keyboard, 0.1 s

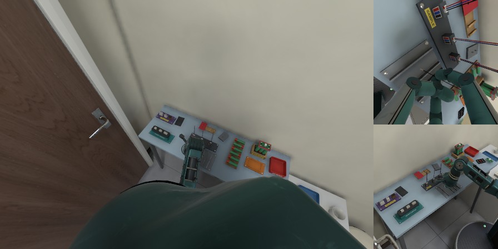R 77 757 346, 45 82 35, 88 -47 -3, 9, tips 0 22 118, 7 4 151, -7 4 151. Base. Head -35 55. Camera 824, 0 82 57, 100 0 0

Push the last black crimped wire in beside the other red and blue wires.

> d2 r2 w3 i1 q2 l3 x9
